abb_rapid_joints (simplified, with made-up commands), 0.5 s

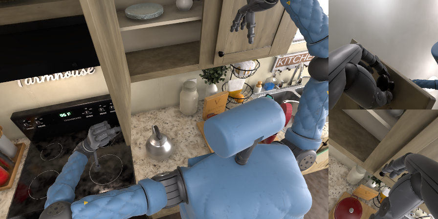R joints 161 17 -109 51 -60 104 -147, 396 -167 858, 0 0 -100, 100 -1 0, 96, tips 17 -13 122, 29 106 124, 6 107 125, -18 107 121. L joints 36 111 -53 115 53 106 46, 240 375 650, 15 -97 21, 38 -14 -91, 11, tips 13 -26 123, 25 -61 124, 6 -45 63, -14 -43 56. Torso joints 610. Camera -242 294 1176, 70 -14 -70, -25 -97 -5
T_ROB_R: MoveAbsJ [161.0,16.7,-109.0,51.0,-60.1,104.1,-147.1], v10, fine, tool0;
T_ROB_R: g_MoveTo 96.0;
T_ROB_R: Set_thumb [16.8,-12.7,121.9];
T_ROB_R: Set_index [29.1,105.9,123.5];
T_ROB_R: Set_middle [5.6,107.0,124.6];
T_ROB_R: Set_ring [-18.0,106.8,121.1];
T_ROB_L: MoveAbsJ [35.7,110.9,-52.6,114.7,53.2,105.6,45.9], v10, fine, tool0;
T_ROB_L: g_MoveTo 10.9;
T_ROB_L: Set_thumb [13.2,-25.6,122.8];
T_ROB_L: Set_index [24.8,-61.1,123.8];
T_ROB_L: Set_middle [5.6,-44.8,63.1];
T_ROB_L: Set_ring [-13.6,-43.1,56.1];
Set_torso [610.3];

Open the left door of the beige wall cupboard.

T_ROB_R: MoveAbsJ [160.8,16.6,-109.0,50.7,-60.1,104.0,-147.3], v10, fine, tool0;
T_ROB_L: MoveAbsJ [35.7,110.7,-52.5,114.3,53.1,105.5,45.9], v10, fine, tool0;
T_ROB_L: g_MoveTo 30.2;
T_ROB_L: Set_thumb [16.6,-13.3,122.9];
T_ROB_L: Set_index [25.9,-75.2,124.9];
T_ROB_L: Set_middle [5.6,-43.1,71.4];
T_ROB_L: Set_ring [-13.5,-41.5,62.3];
